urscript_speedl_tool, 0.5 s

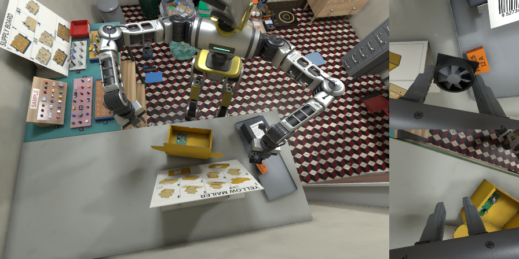R -227 745 281, 14 99 -2, 78 -10 62, 28. L 321 815 144, -3 97 -24, 99 0 -13, 59. Base. Camera 935, 3 95 32, 100 -3 0

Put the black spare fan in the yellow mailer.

speedl(in_tool([0.000, 0.000, 0.000, 0.00, 0.00, 0.00]), a=5) # right
rq_move(190) # right
speedl(in_tool([0.101, -0.205, -0.023, 0.00, 0.00, 0.00]), a=5) # left
rq_move(124) # left
set_base([0.000, 0.000, 0.000])
